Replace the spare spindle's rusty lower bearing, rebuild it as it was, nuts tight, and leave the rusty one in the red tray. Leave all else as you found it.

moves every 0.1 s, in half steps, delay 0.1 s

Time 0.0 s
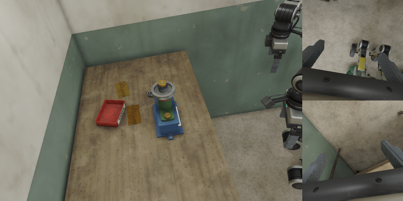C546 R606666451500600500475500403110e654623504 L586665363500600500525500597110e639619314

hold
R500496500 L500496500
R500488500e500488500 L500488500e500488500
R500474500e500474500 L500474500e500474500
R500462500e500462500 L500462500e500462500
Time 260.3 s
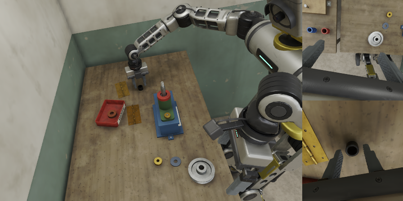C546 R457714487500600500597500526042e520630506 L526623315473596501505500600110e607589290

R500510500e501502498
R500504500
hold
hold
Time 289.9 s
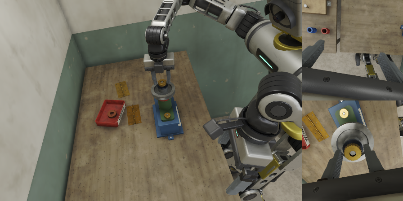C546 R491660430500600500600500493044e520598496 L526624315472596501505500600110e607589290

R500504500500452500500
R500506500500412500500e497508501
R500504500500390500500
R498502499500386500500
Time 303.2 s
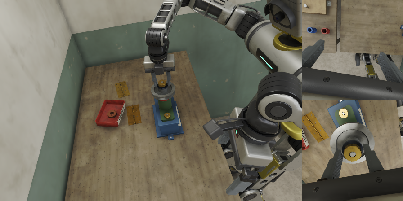C546 R491662430500600500600500493044e520599495 L526624315472596501505500600110e607589290

R500500500500492500500
R500500500500452500500e501502503
R500500500500410500500
R500500500500388500500
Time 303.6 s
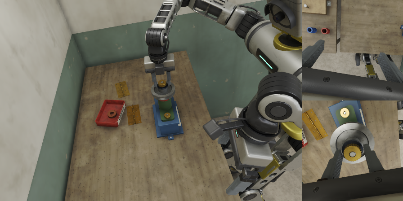C546 R491662430500600500599500517044e519600495 L526624315473596501505500600110e607589290

R500500500500384500500
R499500502500382500500e496512503
R500500500500382500500
R500500500500382500500
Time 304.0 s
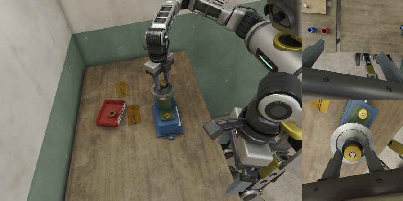C546 R491662430500600500553500585044e518603496 L526623315472596501505500600110e607589290

R500500500500382500500
R500500500500382500500e498510504
R500500500500384500500
R500500500500384500500
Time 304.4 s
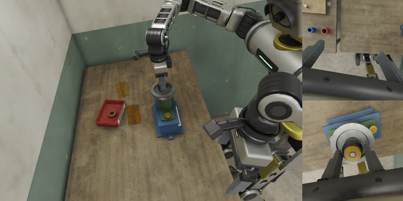C546 R491662430500600500470500595044e518606497 L526623315472596501505500600110e607589290

R500502500500382500500
R500500500500382500500e499508502
R500500500500382500500
R500498500500384500500
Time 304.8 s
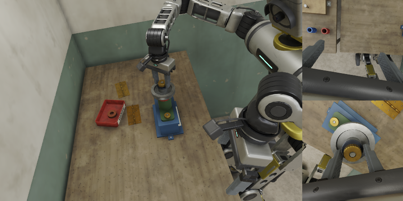C546 R491662430500600500408500540044e517609497 L526624315473596501505500600110e607589290

R500500500500384500500
R500500500500382500500e497510501
R500500500500388500500
R500500500500422500500
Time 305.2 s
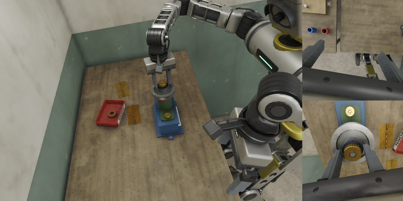C546 R491662430500600500410500457044e517611497 L526623315472596501505500600110e607589290

R500502500500460500460
R500500500500486500460
R500500500501496498462
hold
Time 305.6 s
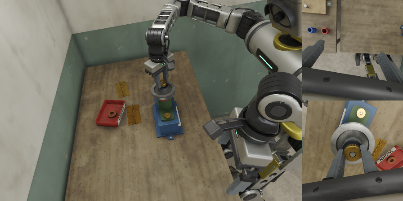C546 R491662430500600500425500434031e516612497 L526624315473596501505500600110e607589290

R500500500500508500500
R500500500500548500500e503488499
R500500500500592500500
R500500500500614500500
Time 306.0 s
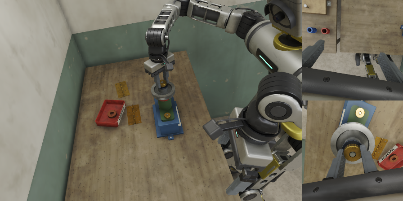C546 R491662430500600500417500445031e517611497 L526624315473596501505500600110e607589290

R500500500500616500500
R500500500500616500500
R500500500500618500500e503486499
R500500500500618500500
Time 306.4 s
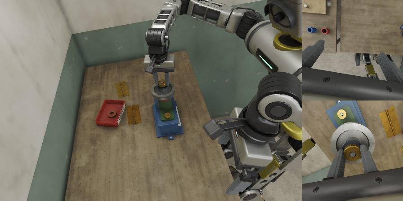C546 R491662430500600500403500525031e517609497 L526624315472596501505500600110e607589290

R500500500500618500500
R500500500498618499500e504486497
R500500500498618499500
R500500500500618500500
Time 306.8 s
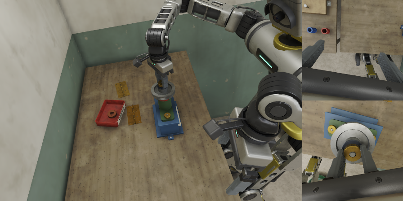C546 R491662430500600500465500594031e518606497 L526624315472596501505500600110e607589290

R500500500500610500500
R500500500500572500500
hold
hold
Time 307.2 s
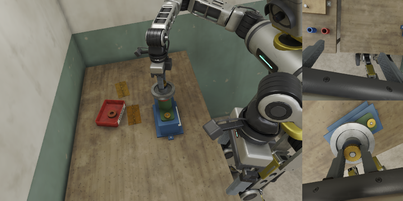C546 R491662430500600500526500597031e518605496 L526624315473596501505500600110e607589290

hold
R500500500500538500500
R500500500500570500500e504488500
R500500500500584500500
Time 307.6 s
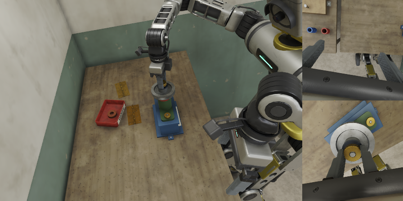C546 R491662430500600500535500594031e518604496 L526624315473596501505500600110e607589290

R500500500500582500500
R500500500500554500500
R500500500500524500500
hold
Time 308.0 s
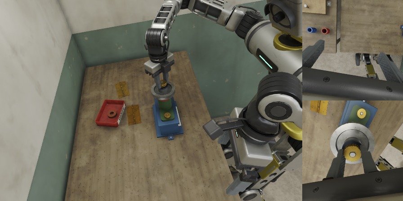C546 R491662430500600500576500565031e519602496 L526624315473596501505500600110e607589290

hold
R500500500500504500513
hold
hold
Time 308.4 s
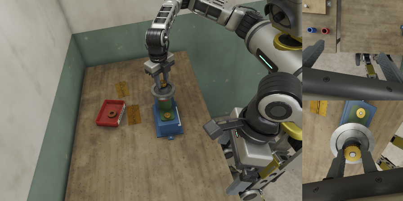C546 R491662430500600500577500564036e519602496 L526624315472596501505500600110e607589290

hold
R500496500500502500505
R496476503
R495450504500500500515
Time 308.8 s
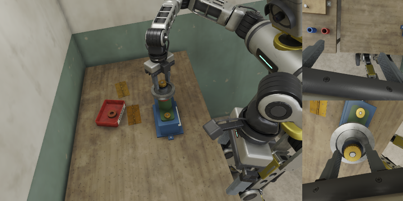C546 R491661430500600500578500563049e519602496 L526624315473596501505500600110e607589290

R492426511
R486414518500500500513
R481410524e518466500
R480414526500500500503
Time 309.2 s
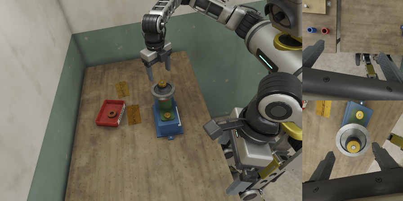C546 R488645433500600500578500563077e522596496 L526624315472596501505500600110e607589290

R481438524
R483464520
R489486512
hold
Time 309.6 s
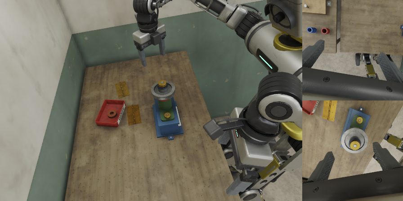C546 R485634437500600500578500563080e523593496 L526624315472596501505500600110e607589290

hold
R500500500
hold
hold
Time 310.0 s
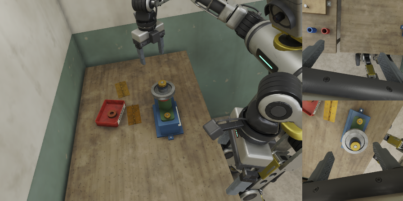C546 R484634437500600500578500563080e523593496 L526624315472596501505500600110e607589290

hold
hold
hold
hold
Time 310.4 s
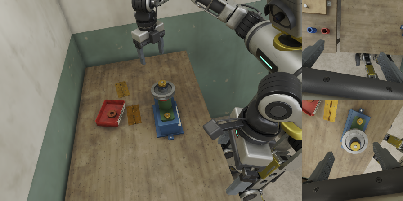C546 R484634437500600500578500563080e523593496 L526624315472596501505500600110e607589290

done
